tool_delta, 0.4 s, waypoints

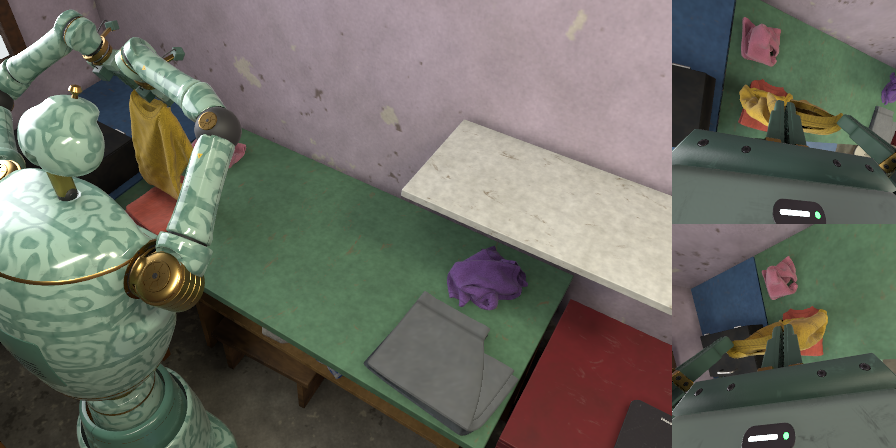R -428 889 1292, 4 86 51, 80 27 -53, 3. L -521 891 1357, 43 88 23, 80 -24 -55, 3. Base. Camera 1296, 0 72 69, 100 0 0

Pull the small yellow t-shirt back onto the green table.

R552495452501517488503 L548527455497519511502 B500500500
